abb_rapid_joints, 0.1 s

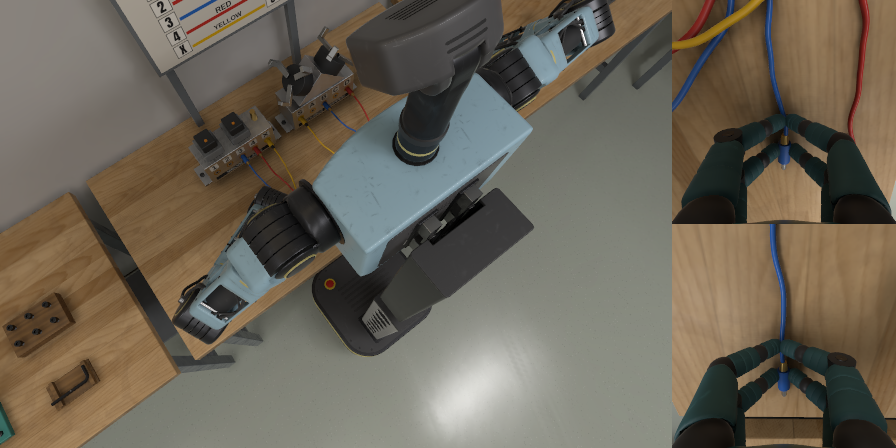R joints 17 84 -74 99 68 -37 23, 264 -459 16, 0 0 -100, 100 2 0, 0, tips 19 -9 127, 19 3 125, -19 11 128, -19 -12 128. L joints 5 49 -60 116 28 -75 51, 253 185 17, 0 0 -100, -98 17 0, 0, tips 19 8 129, 19 -6 129, -19 -11 130, -19 12 130. Torso joints 900. Base. Camera -114 265 1147, 25 -18 -95, -60 -80 -1
T_ROB_R: MoveAbsJ [17.3,84.0,-73.5,98.6,67.9,-36.7,23.4], vmax, fine, tool0;
T_ROB_R: g_MoveTo 0.0;
T_ROB_R: Set_thumb [18.7,-9.1,126.9];
T_ROB_R: Set_index [18.6,3.4,125.2];
T_ROB_R: Set_middle [-18.6,11.2,128.2];
T_ROB_R: Set_ring [-18.6,-12.0,128.3];
T_ROB_L: MoveAbsJ [4.6,49.4,-59.9,116.0,27.9,-74.6,50.5], vmax, fine, tool0;
T_ROB_L: g_MoveTo 0.0;
T_ROB_L: Set_thumb [18.8,8.2,129.2];
T_ROB_L: Set_index [18.6,-5.8,128.7];
T_ROB_L: Set_middle [-18.6,-11.0,130.1];
T_ROB_L: Set_ring [-18.6,12.1,130.1];
Set_torso [899.8];
Set_base [0.0,0.0,0.0];

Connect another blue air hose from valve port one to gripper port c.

T_ROB_R: MoveAbsJ [18.8,86.8,-72.3,103.9,67.5,-40.0,19.3], vmax, fine, tool0;
T_ROB_R: Set_thumb [18.6,17.3,108.4];
T_ROB_R: Set_index [18.6,-30.6,94.2];
T_ROB_R: Set_middle [-18.6,-31.4,90.7];
T_ROB_R: Set_ring [-18.6,31.8,90.1];
T_ROB_L: MoveAbsJ [6.9,52.0,-59.5,120.0,31.0,-76.7,45.2], vmax, fine, tool0;
T_ROB_L: Set_thumb [18.9,-23.8,105.2];
T_ROB_L: Set_index [18.6,35.3,88.0];
T_ROB_L: Set_middle [-18.6,35.4,86.2];
T_ROB_L: Set_ring [-18.6,-34.9,86.1];
Set_base [0.1,0.0,0.0];
